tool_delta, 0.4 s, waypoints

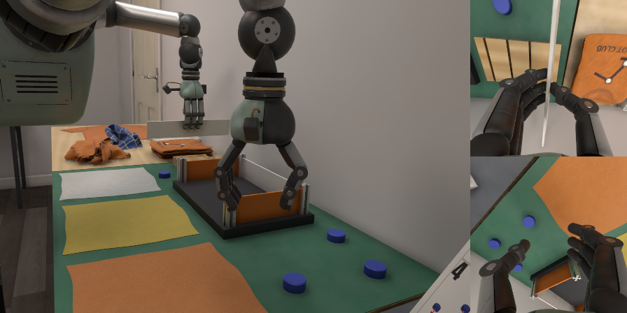R 44 185 519, 1 100 0, -99 1 16, 59, tips 0 -39 145, 23 38 147, 0 38 147, -23 38 147. L -143 187 1233, 1 100 0, -45 0 90, 0, tips 0 9 144, 23 -7 146, 0 -7 147, -23 -7 146. Base. Camera 330, 1 23 97, 100 -4 0

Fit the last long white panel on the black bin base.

R500500500500500500501i500500500m500500501r500500500 L514461484500501524500t500471481i500515492m500518491r500517492 B500500500
